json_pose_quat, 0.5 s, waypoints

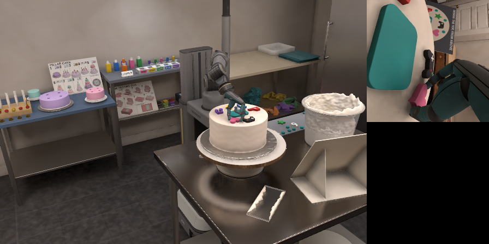R 642 -223 275, 37 -40 -84, 73 68 0, 22, tips 13 15 105, 13 63 106, 6 37 54. Base. Camera 1787 -978 895, -83 37 -42, 43 90 -4
{"arm": {"position": [0.642, -0.223, 0.275], "rotation": [0.260, 0.381, 0.880, -0.112], "gripper": 0.022, "thumb": [0.013, 0.015, 0.105], "index": [0.013, 0.063, 0.106], "middle": [0.006, 0.037, 0.054]}, "base": [0.000, 0.000, 0.000]}

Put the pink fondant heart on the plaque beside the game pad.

{"arm": {"gripper": 0.029, "thumb": [0.013, 0.009, 0.105], "index": [0.013, 0.069, 0.106]}}
